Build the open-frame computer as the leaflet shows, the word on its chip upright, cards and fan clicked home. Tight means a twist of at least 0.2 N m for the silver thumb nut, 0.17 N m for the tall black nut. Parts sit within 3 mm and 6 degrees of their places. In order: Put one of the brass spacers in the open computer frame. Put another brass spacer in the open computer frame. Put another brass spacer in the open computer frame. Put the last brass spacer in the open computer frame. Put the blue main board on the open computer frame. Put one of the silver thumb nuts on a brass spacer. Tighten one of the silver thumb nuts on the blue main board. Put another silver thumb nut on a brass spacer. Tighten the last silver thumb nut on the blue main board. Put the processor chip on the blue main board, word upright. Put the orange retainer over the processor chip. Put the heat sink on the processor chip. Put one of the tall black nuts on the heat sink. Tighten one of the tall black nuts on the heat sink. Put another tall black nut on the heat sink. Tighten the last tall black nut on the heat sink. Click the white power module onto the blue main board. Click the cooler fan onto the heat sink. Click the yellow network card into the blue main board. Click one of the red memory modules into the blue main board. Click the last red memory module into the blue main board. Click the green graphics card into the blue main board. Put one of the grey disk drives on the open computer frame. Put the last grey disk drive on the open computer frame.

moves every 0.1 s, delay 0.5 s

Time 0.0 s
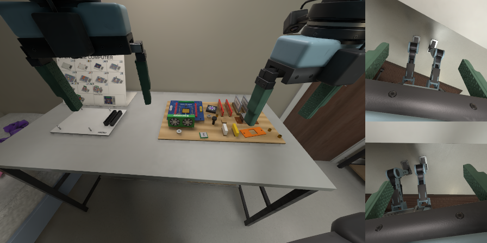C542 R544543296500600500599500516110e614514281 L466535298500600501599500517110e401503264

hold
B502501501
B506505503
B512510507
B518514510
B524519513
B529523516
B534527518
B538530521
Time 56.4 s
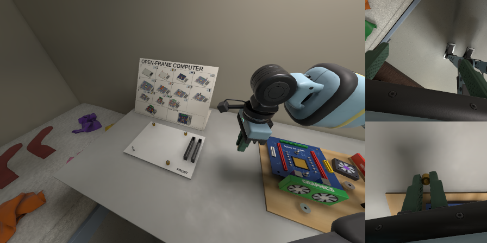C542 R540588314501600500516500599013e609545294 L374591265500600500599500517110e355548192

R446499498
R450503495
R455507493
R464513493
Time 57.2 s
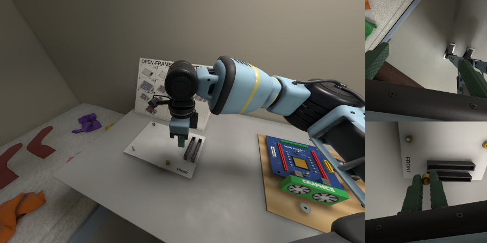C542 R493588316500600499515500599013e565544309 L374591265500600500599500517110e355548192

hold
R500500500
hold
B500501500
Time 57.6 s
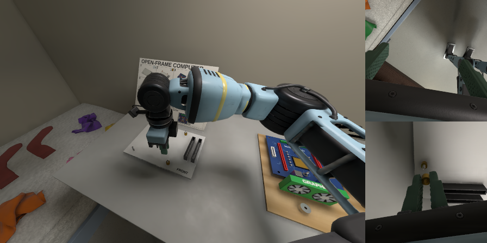C542 R483594314501600499514501599013e558546309 L374591265500600500599500517110e355548192

B502504500
B506510500
B511517500
B515523500
B518528500
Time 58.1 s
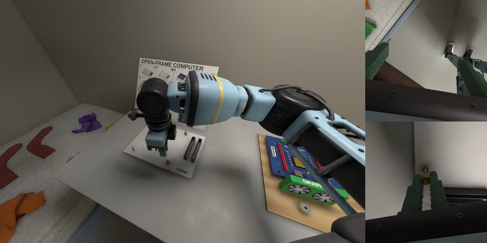C542 R482595314500600500514500599013e558547309 L374591265500600500599500517110e355548192

B520532500
B520533500
B520533500
B519531500
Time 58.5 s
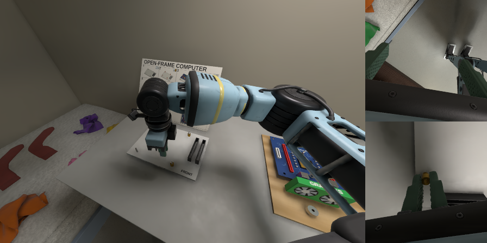C542 R482595314500600500514500599013e558547309 L374591265500600500599500517110e355548192

B517528500
B514523500
B510516500
B506510500
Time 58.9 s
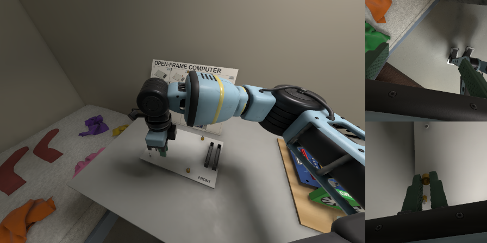C542 R482595314500600499514500599013e558547309 L374591265500600500599500517110e355548192

hold
hold
hold
hold
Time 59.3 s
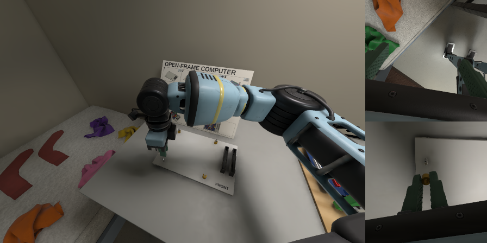C542 R482595314500600499514501599013e558547309 L374591265500600500599500517110e355548191

hold
R500505500
R501510500
R501511500
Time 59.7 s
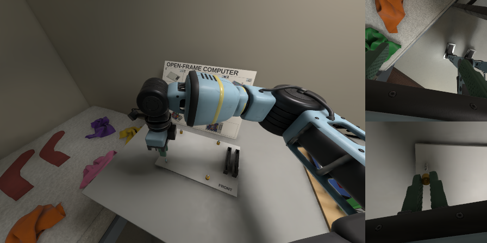C542 R482595314500600500514500599013e558547309 L374591265500600500599500517110e355548192

R500509500
R499505500
R500503500
hold
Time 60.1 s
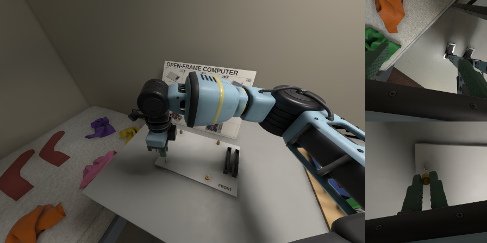C542 R482597314500600499514501599013e558548309 L374591265500600500599500517110e355548192

R500501500
hold
hold
hold
